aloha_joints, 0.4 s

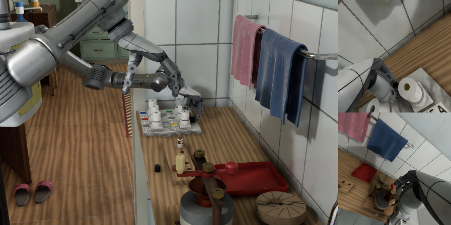R joints 68 82 -31 114 -99 92 -133, 536 -289 1168, 0 0 -100, 100 0 0, 104, tips 9 -10 133, 25 112 135, 7 113 135, -11 113 131. L joints 21 53 -24 103 32 -70 45, 656 435 815, 0 0 -100, -98 -19 0, 4, tips 16 -37 133, 17 -65 135, 7 -48 68, -11 -46 61. Torso joints 688. Base. Camera 625 -1321 1492, -4 94 -35, 100 4 0
[0.371, 0.919, -0.414, 1.795, 0.555, -1.225, 0.781, 0.04, 0.016, -0.037, 0.133, 0.017, -0.065, 0.135, 0.007, -0.048, 0.068, -0.011, -0.046, 0.061, 1.194, 1.423, -0.547, 1.988, -1.722, 1.603, -2.319, 1.00, 0.009, -0.010, 0.133, 0.025, 0.112, 0.135, 0.007, 0.113, 0.135, -0.011, 0.113, 0.131, 0.688, 0.000, 0.000, 0.000]

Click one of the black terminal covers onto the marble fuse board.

[0.367, 0.907, -0.422, 1.775, 0.544, -1.207, 0.777, 0.00, 0.024, -0.078, 0.112, 0.027, -0.022, 0.110, 0.007, -0.048, 0.068, -0.011, -0.047, 0.060, 1.196, 1.418, -0.551, 1.983, -1.726, 1.604, -2.321, 1.00, 0.009, -0.010, 0.133, 0.025, 0.112, 0.135, 0.007, 0.113, 0.135, -0.011, 0.113, 0.131, 0.687, 0.000, 0.000, 0.000]
